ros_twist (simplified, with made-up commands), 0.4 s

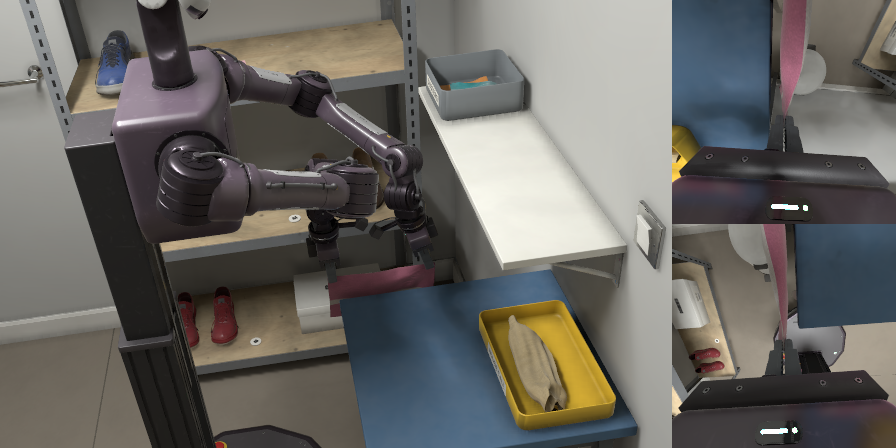R 296 138 52, 4 3 -100, 0 -100 -3, 2. L 527 138 52, 26 2 -97, -1 100 2, 2. Base. Camera 240 -1318 1207, 4 82 -57, 99 -12 -9

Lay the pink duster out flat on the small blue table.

right_twist: {linear: {x: -0.001, y: -0.057, z: -0.028}, angular: {x: 0.14, y: 0.00, z: 0.02}}
right_gripper: {position: 0.000}
left_twist: {linear: {x: -0.004, y: -0.057, z: -0.028}, angular: {x: 0.09, y: 0.01, z: 0.04}}
left_gripper: {position: 0.000}
cmd_vel: {linear: {x: 0.000, y: 0.000}, angular: {z: 0.000}}
